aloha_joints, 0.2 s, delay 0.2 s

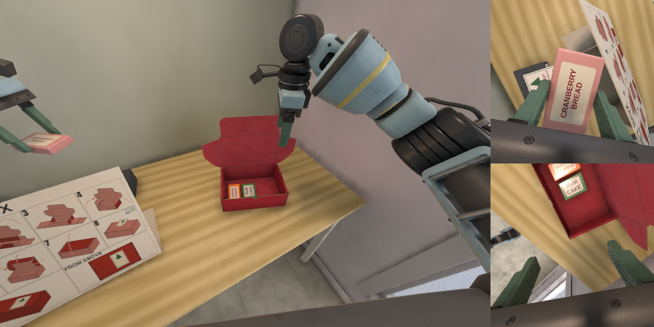R joints 111 24 -64 80 86 -114 -23, 549 -150 328, 1 2 -100, 98 -20 1, 88. L joints 119 53 -71 61 97 -115 -90, 539 446 352, -5 -24 -97, -97 24 -1, 56. Torso joints 453. Base. Camera 168 -9 573, 73 -7 -68, -10 -100 0
[2.079, 0.926, -1.246, 1.065, 1.699, -2.006, -1.574, 0.51, 1.942, 0.423, -1.117, 1.397, 1.497, -1.994, -0.409, 0.80, 0.453, 0.000, 0.000, 0.000]

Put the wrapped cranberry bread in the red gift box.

[2.080, 0.925, -1.246, 1.063, 1.698, -2.006, -1.576, 0.49, 1.942, 0.423, -1.117, 1.396, 1.497, -1.994, -0.409, 0.80, 0.453, 0.016, -0.061, 0.028]
